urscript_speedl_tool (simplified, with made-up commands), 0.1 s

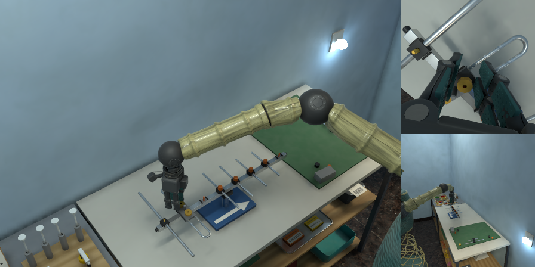R -97 1280 1076, 0 100 0, 28 0 96, 31. Base. Camera 2231, 0 67 75, 100 0 0

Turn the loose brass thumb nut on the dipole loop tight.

speedl(in_tool([-0.008, -0.038, -0.001, 0.00, 0.02, -1.69]), a=5)
rq_move(223)
set_base([0.000, 0.000, 0.00])
